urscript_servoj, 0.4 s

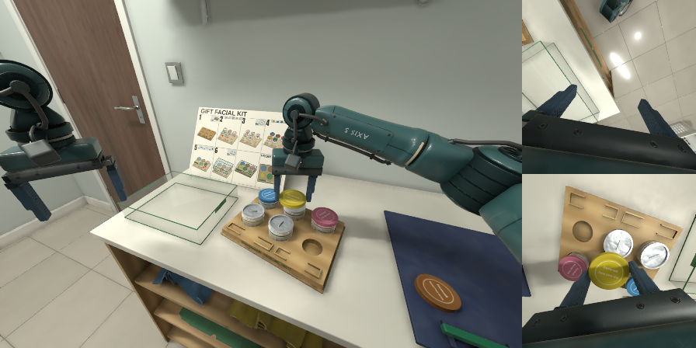R joints 98 22 -81 83 -85 103 -115, 496 -76 123, 0 0 -100, 4 100 0, 69. L joints 143 65 -126 105 -67 98 -115, 399 350 174, 0 0 -100, -50 87 1, 110. Torso joints 246. Base. Camera 120 1 400, 87 1 -49, 1 -100 0
servoj([1.7023, 0.3758, -1.4095, 1.4407, -1.4759, 1.7968, -2.0134]) # right
rq_move(96) # right
servoj([2.5043, 1.1337, -2.2000, 1.8324, -1.1664, 1.7188, -2.0117]) # left
rq_move(0) # left
set_torso([0.246])
set_base([0.000, 0.000, 0.0000])

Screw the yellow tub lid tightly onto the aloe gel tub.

servoj([1.7156, 0.0974, -1.4100, 1.1572, -1.5166, 1.7859, -2.6925]) # right
rq_move(120) # right
